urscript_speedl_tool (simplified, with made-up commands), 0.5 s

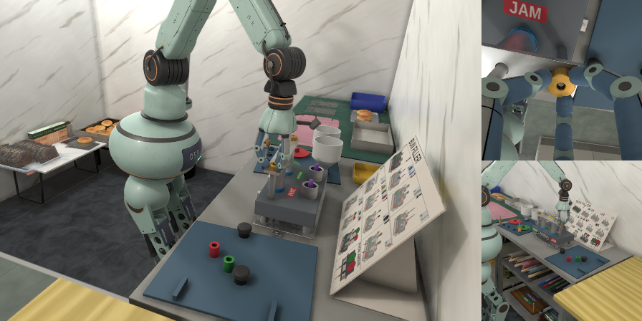R 106 351 776, 0 100 0, -60 0 -80, 21, tips 0 -19 146, 17 6 146, -14 11 146. Base. Camera 543, 2 41 91, 100 -5 0

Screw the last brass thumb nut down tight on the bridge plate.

speedl(in_tool([0.000, -0.001, 0.002, 0.00, 0.00, 0.41]), a=5)
rq_move(243)
set_thumb([0.000, 0.000, 0.000])
set_index([-0.007, 0.009, -0.002])
set_middle([-0.009, -0.009, 0.002])
set_base([0.000, 0.000, 0.000])
